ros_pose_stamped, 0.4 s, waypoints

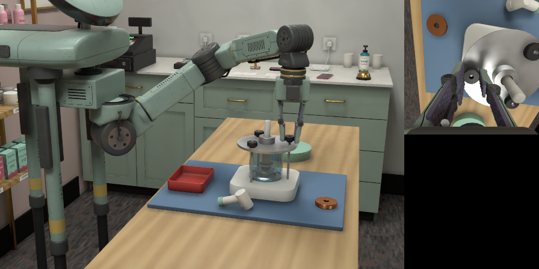R 741 -41 172, 0 0 -100, -99 -15 0, 23. Base. Camera 879 -1408 564, -25 93 -28, 96 26 0
pose: {position: {x: 0.7408, y: -0.0407, z: 0.1718}, orientation: {x: 0.757, y: -0.653, z: -0.001, w: 0.001}}
gripper: {position: 0.0232}
base: {forward: 0.0000, left: 0.0000, turn_left: 0.000}

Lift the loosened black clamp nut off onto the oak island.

pose: {position: {x: 0.7412, y: -0.0374, z: 0.1929}, orientation: {x: 0.742, y: -0.671, z: -0.001, w: 0.001}}
gripper: {position: 0.0146}
